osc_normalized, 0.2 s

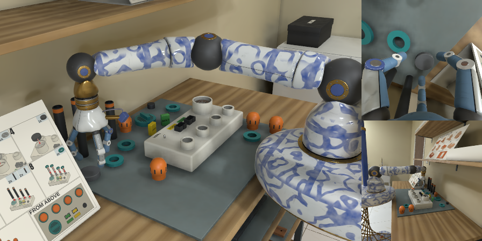R 609 278 891, -1 0 -100, -5 100 0, 70, tips 0 -44 146, 37 21 147, -37 21 146. Base. Camera -78 880 1433, 50 -74 -45, -84 -55 -2

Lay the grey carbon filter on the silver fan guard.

[0.055, 0.084, -0.104, -0.005, 0.008, 0.037, -0.01, 0.000, 0.000, 0.000, 0.000, 0.000, 0.000, 0.000, 0.000, 0.000, 0.000, 0.000, 0.000]
